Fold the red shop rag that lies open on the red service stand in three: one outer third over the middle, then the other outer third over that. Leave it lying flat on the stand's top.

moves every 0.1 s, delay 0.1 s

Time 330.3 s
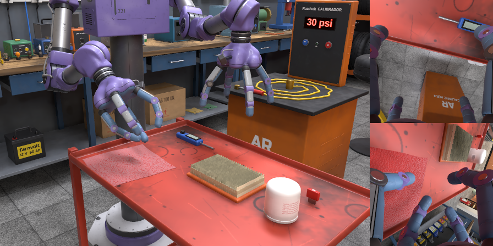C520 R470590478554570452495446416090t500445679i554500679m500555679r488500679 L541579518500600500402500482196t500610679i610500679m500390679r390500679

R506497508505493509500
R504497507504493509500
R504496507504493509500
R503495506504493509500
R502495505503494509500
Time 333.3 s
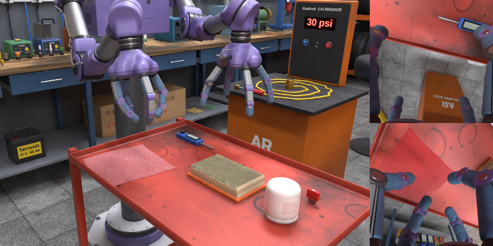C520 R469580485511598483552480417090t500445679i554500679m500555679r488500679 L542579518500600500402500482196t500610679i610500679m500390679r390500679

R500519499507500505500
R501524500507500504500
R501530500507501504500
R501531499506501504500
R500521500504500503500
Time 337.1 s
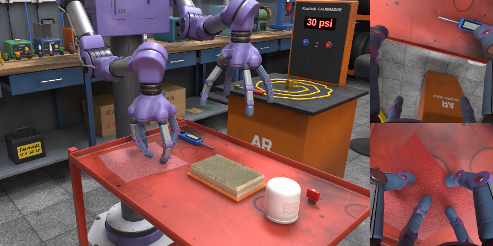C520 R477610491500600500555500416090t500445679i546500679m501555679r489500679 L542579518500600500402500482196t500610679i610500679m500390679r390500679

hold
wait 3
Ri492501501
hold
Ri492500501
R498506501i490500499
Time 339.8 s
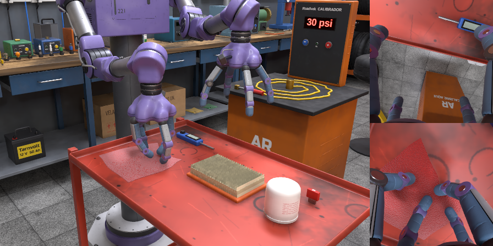C520 R477610491501600500554500416089t500446679i520500679m500555678r489500678 L541579518500600500402500482196t500610679i610500679m500390679r390500679

Ri493500499r506500497
hold
Ri493500499
Ri493500499
Ri492500499
Ri491500498
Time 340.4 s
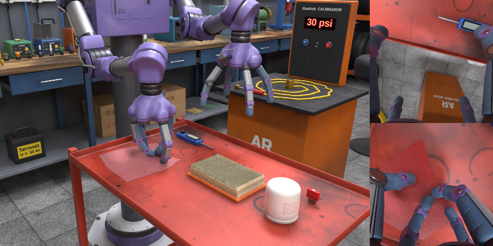C520 R477610491500600500554500416089t500446679i512500678m500555678r493501676 L541579518500600500402500482196t500610679i610500679m500390679r390500679

Rm500500501
hold
hold
R502499503
R504493505
R506489505
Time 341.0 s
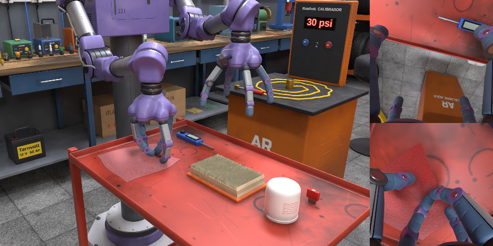C520 R477610491500600500554500416089t500446679i509499678m500555679r493500677 L541579518500600500402500482196t500610679i610500679m500390679r390500679

R506489504
R504493502
hold
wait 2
Ri507501501r493500501
hold
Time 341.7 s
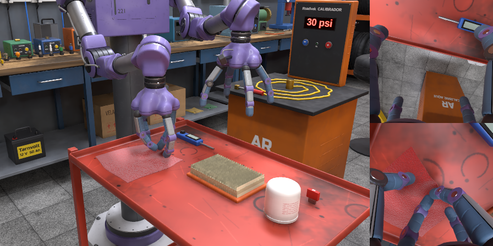C520 R479606493500600500555500416090t500446679i509499678m500555679r493500677 L542579518500600500402500482196t500610679i610500679m500390679r390500679

Ri507500501r493500501
Ri507500501r493500501
Ri507500501r493500501
Ri507500500r493500500
Ri507500500r493500500
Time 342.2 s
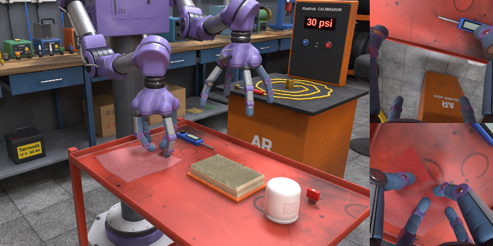C520 R479606493500600500555500416090t500445679i518500679m500555679r483500678 L542579518500600500402500482196t500610679i610500679m500390679r390500679

Ri507500500r492500500
Ri507500500r491500501
hold
Ri503500500
hold
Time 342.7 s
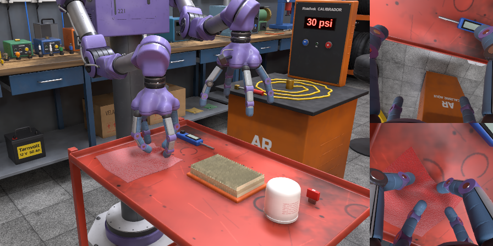C520 R479606493500600500555500416090t500445679i528500679m500555679r471500678 L542579518500600500402500482196t500610679i610500679m500390679r390500679

hold
R500496500
R500491500
R501486500
R501484500
R500488500
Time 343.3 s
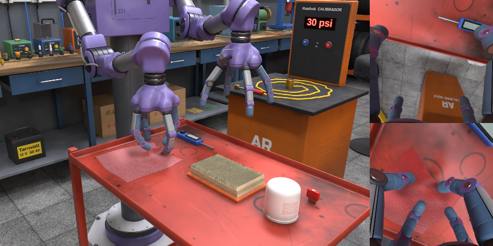C520 R479602493500600500555500416090t500445679i529500679m500555679r470500679 L542579518500600500402500482196t500610679i610500679m500390679r390500679

hold
hold
hold
Rt500473501i493500500m500493502r493500499
Rt500474501r483500505
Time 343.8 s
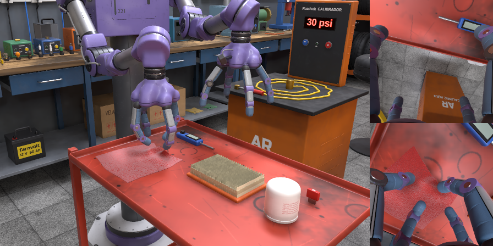C520 R479600493500600500555500416095t500439680i528500679m500554680r469500678 L542579518500600500402500482196t500610679i610500679m500390679r390500679

Rt500474500i493500500m500493502
Rt500484499i495500499m500493501r483500504
Rt500488500m500493502r483500503
Rt500490500i498500500m500493501r483500502
Rt500492500m500493501r483500501
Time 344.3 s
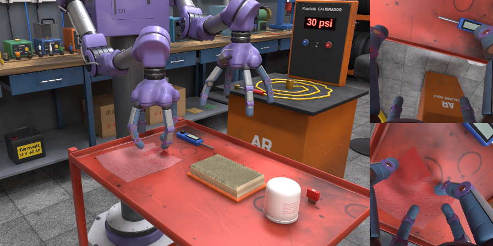C520 R479600493500600500555500416116t500408680i521500679m500544683r445500685 L542579518500600500402500482196t500610679i610500679m500390679r390500679

Rt500492500m500491500r482500501
Rt500492499m500490499r482500500
Rt500492499m500489498r482500499
Rt500492499m500488497r482500498
Rt500492499m500488497r482500497
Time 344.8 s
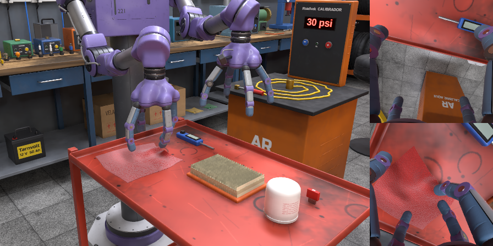C520 R479600493500600500555500416115t500394679i520500679m500529681r415500685 L542579518500600500402500482196t500610679i610500679m500390679r390500679

Rt500492498r482500496
R502500501500496501500t500491497r483500495
R505500503499489503500t500491497r483500494
R508500505499484505500t500492498r485500495
R508501506499482506500t500495498
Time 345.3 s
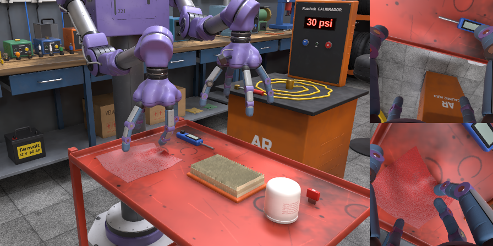C520 R481600493498600500563501422120t500381675i520500679m500520679r391500679 L542579518500600500402500482196t500610679i610500679m500390679r390500679

R507501505499482505500
R507501505498482505500
R508500505498483505500
R509500506499483505500
R508500505499482505500
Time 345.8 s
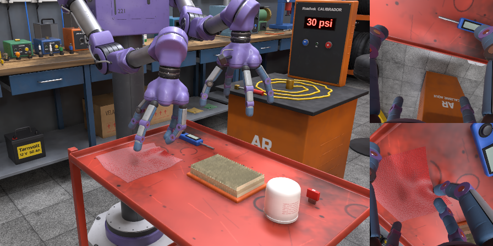C520 R485600496488599495586508449123t500378674i520500679m500520679r384500677 L542579518500600500402500482196t500610679i610500679m500390679r390500679

R507501505499482505500
R507501506499483505500
R508501506499483505500
R506505504499486504500
R503513502499493502500
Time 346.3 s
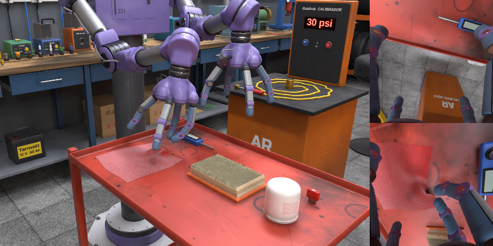C520 R488601499482598490596515475123t500378674i520500679m500520679r384500677 L542579518500600500402500482196t500610679i610500679m500390679r390500679

R500518500
R498518499
R498514499
R498510499
R498506499
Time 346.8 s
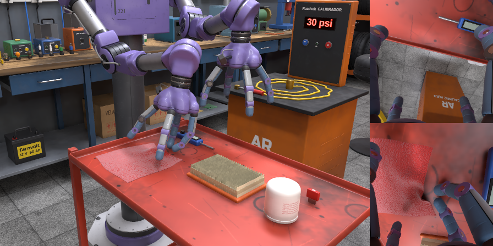C520 R488609498482598488596516479123t500378674i520500679m500520679r384500677 L541579518500600500402500482196t500610679i610500679m500390679r390500679

hold
hold
hold
R495501499t500498499r499500499
R491501498m501500500
R489501496i501500500
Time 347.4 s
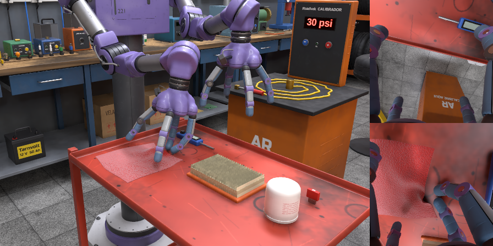C520 R486609498482598488596515478123t500377673i519500679m500520679r384500676 L542579518500600500402500482196t500610679i610500679m500390679r390500679

R490501495r501500500
R490500494t500499499
R490500494i501499500
R491500493i500499500
R492500494t500501501i499500500
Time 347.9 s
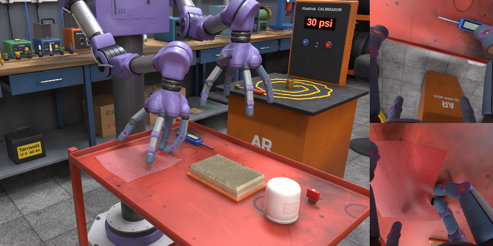C520 R481609495482598488596515478125t500375672i520500679m501519679r385500676 L542579518500600500402500482196t500610679i610500679m500390679r390500679

R491500494t500502501r499500500
R491501494t500501501
hold
R498500498i501500500
Rt500498499
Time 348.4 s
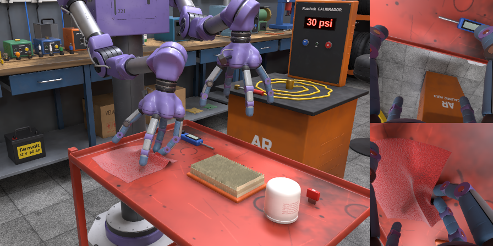C520 R478610493482598488596515478123t500376673i519500679m501519679r384500676 L542579518500600500402500482196t500610679i610500679m500390679r390500679

R500500500m501500500
hold
hold
Rt500505503i502500500m498502500r504500502
Rt500504502
Rt500506503r504500502
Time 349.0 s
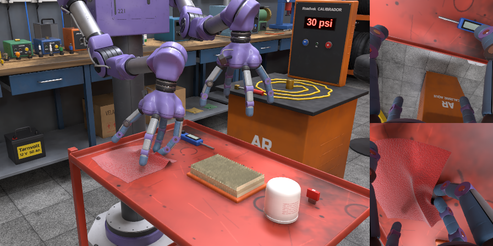C520 R477609493482598488596516478124t500375673i520500679m501519679r384500676 L541579518500600500402500482196t500610679i610500679m500390679r390500679

Rt500506503r504500502
Rt500506503i502500500m500502500r504500502
Rt500506503r504500502
Rt500506503r504500502
Rt500506502i502500500m500502500r504500501
